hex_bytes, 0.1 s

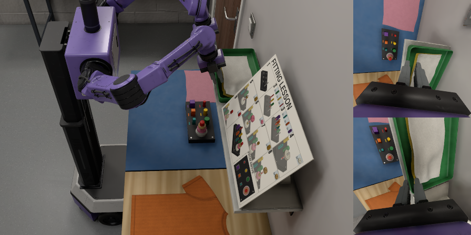R 176 934 1019, 35 94 1, 94 -35 4, 15. L 167 933 1218, 36 93 2, 93 -36 4, 15. Base. Camera 1367, 1 75 66, 100 -2 0

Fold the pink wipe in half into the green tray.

8487747D483C8007FFD608497727D583A7FF802D5D800800800
